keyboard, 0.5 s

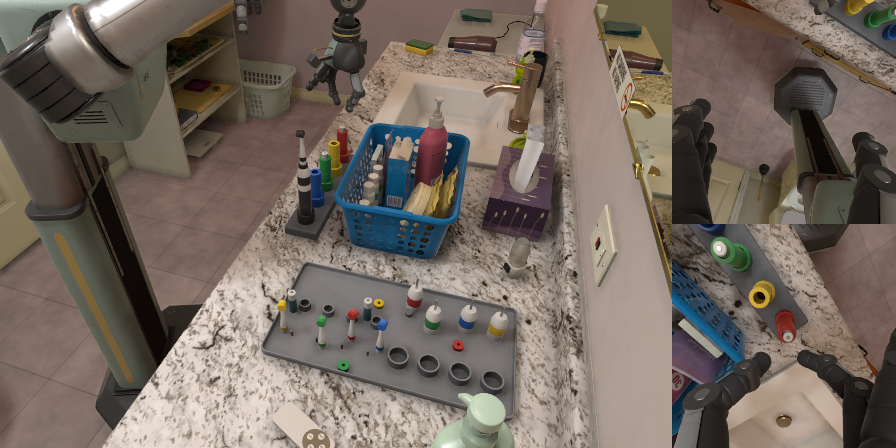R 16 484 1017, -3 100 3, -65 -5 76, 24, tips 0 -21 145, 23 96 135, 0 20 147, -23 102 129. L -203 325 1111, 0 100 0, 6 0 -100, 126, tips 0 76 145, 23 -74 147, 0 -74 147, -23 -74 147. Base. Camera 670, 0 64 77, 100 0 0

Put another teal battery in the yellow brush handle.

R> d38 r38 s92 x1 index 0 3 -3
